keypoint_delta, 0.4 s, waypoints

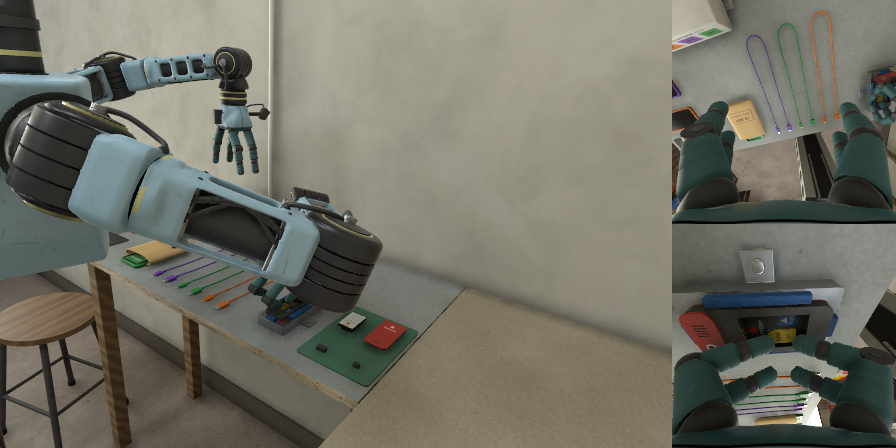R -96 448 760, -26 96 10, -57 -7 -82, 15, tips 19 -16 109, 19 15 109, -19 14 109, -19 -15 109. L -227 220 1006, 0 100 0, 63 0 -78, 112, tips 19 66 131, 19 -66 131, -19 -66 131, -19 66 131. Base. Camera 474, 2 34 94, 100 -6 0

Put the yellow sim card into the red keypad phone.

R500496500503500505497499496t500498500i500502500m500503500r500497500 L500500500
